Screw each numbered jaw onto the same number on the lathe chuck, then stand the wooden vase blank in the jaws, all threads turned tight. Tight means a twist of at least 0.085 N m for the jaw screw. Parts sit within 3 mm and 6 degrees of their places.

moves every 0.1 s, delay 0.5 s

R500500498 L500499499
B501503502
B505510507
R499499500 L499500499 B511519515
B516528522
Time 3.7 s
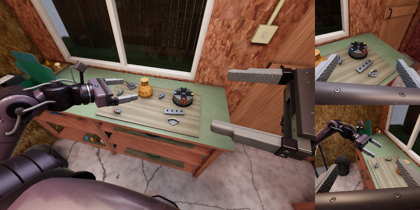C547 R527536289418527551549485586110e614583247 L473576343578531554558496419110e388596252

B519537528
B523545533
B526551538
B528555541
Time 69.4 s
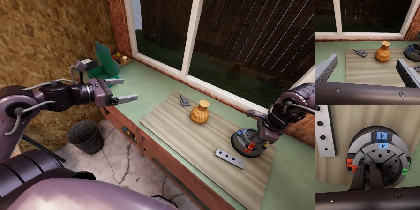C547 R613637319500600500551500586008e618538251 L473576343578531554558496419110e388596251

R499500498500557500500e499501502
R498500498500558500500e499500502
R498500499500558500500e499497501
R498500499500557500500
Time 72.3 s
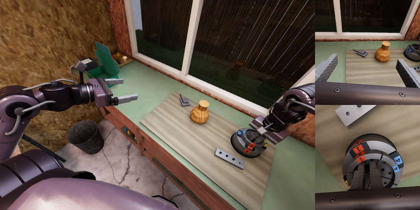C547 R613637319500600500448500585008e620546249 L473576343578531554558496419110e388596252

R500495499500486500500e498492502
R500491499500472500503
R499490499500459500500
R499492498500450500500
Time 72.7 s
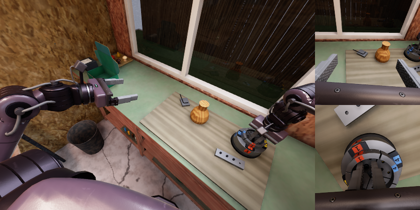C547 R613637319500600500448500585013e620546248 L473576343578531554558496419110e388596251

R500495499500446500500e497489502
R501498499500446500500e496489504
R501499500500446500500
R500499500500445500500
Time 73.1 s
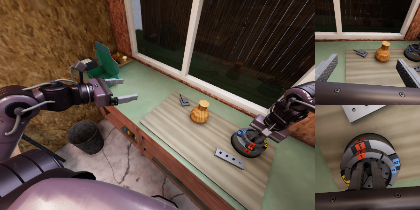C547 R613634319500600500425500566013e620542249 L473576343578531554558496419110e388596251

R500499499500445500500e495491505
R500499499500446500500
R500499499500446500500e497497504
R500499499500446500500
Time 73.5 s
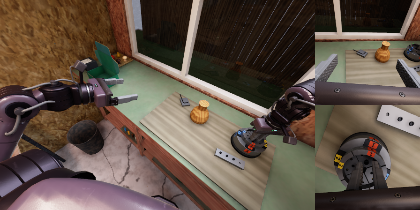C547 R614633319500600500400500491016e619538249 L473576343578531554558496419110e388596251

R501500499500446500500e499501502
R500500499500445501500e500504502
R500500499500446501500
R500501499501448500500e500502501
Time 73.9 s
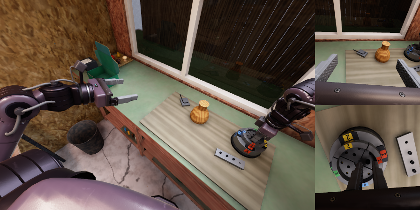C547 R614633319500600500432500427016e617535250 L473576343578531554558496419110e388596251

R500506499501454500500
R499511497500461500500e501509502
R499508498500470500500e502511501
R500505498500479500484
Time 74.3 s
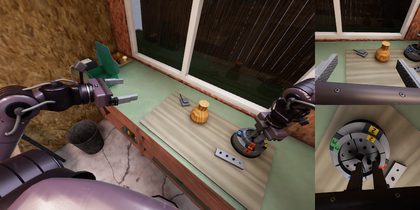C547 R614633319500600499508499400016e617535250 L473576343578531554558496419110e388596251

R500501498500489500500
R499500498501496500500
hold
hold
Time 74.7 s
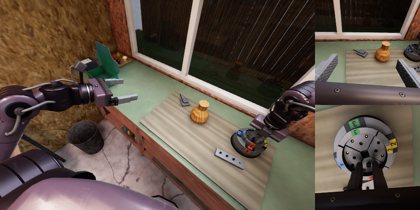C547 R613636319500600500571500429016e618537251 L473576343578531554558496419110e388596251

hold
R499499500500503500500
R499499500500515500500
R499499500500529500500
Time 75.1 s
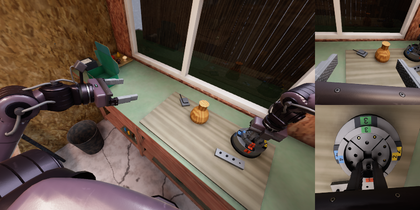C547 R613637319500600500584500445016e618538250 L473576343578531554558496419110e388596251

R499499500500543500500
R499499500500553500500
R499499500500557500500e501507500
R499499500500558500500
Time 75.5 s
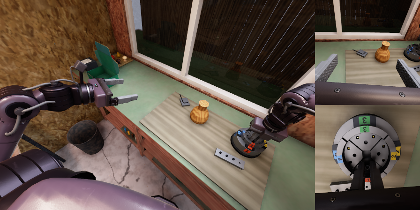C547 R614637319500600500583499444008e618538250 L473576343578531554558496419110e388596251

R499499500500558500500e500507502
R499499500500557500500e499501502
R499499500500557500500e499500502
R499499500500558500500e499500502
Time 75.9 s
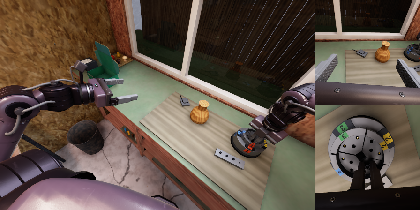C547 R614637319500600499526499403008e619543250 L473576343578531554558496419110e388596252

R499499500500557500500
R498499500500557500500e499501502
R498499500500557500500
R498499500500557500500e499497501
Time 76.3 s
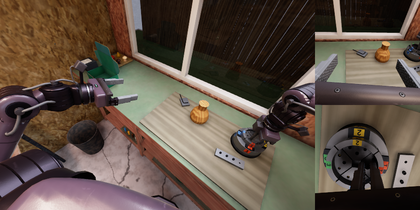C547 R613637319500600499452499412009e619544249 L473576343578531554558497419110e387596252

R498499500500557500500
R498499500500556499500e500505501
R498499500500548500500
R498499500500536500500
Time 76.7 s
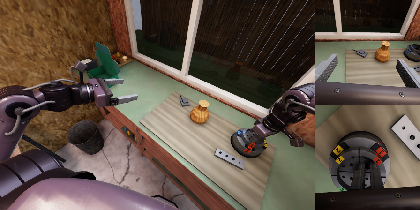C547 R613637319500600500402500481009e620544249 L473576343578531554558497419110e388596251

R498499500500520500500
R498499500501507500500
hold
hold
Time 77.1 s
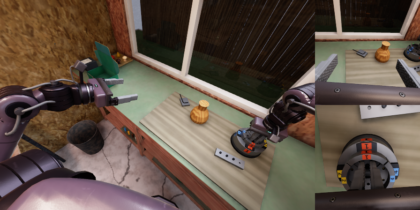C547 R613637319500600500428500569009e620546249 L473576343578531554558496419110e387596252

R499499499500500500500
hold
hold
hold
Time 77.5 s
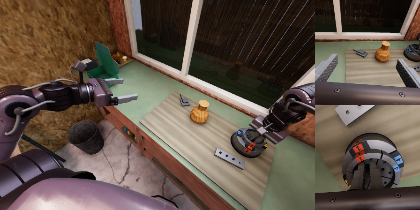C547 R614637319500600500448500585009e620547249 L473576343578531554558497419110e387596252

R499499499500500500500
hold
hold
hold
R500499499500500500510
R500499499500500500505
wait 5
R499497499500491501500
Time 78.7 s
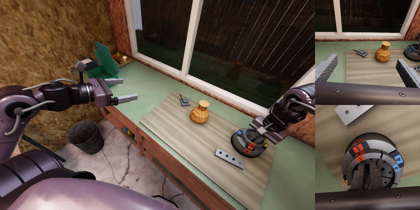C547 R614637319501600500449500586009e620547248 L473576343578531554558496419110e388596251

R498492499500478501503e497487503
R499490499500464500500e496481503
R499490500501453500500e496484503
R499493499500447500500
R500496499500446500500
